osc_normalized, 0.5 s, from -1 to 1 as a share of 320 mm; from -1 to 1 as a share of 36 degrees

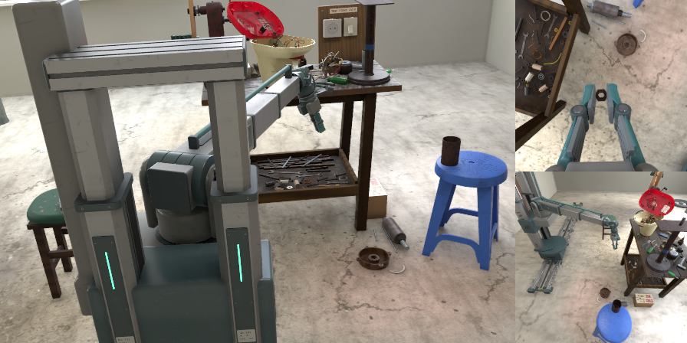R 921 -401 597, 15 -33 -93, -91 -41 0, 14. Base. Camera -987 -176 1340, 90 1 -43, -2 -100 -6

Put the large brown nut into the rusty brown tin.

[0.000, 0.000, 0.000, 0.000, 0.000, 0.000, 1.00, 0.020, -0.478, -0.012]
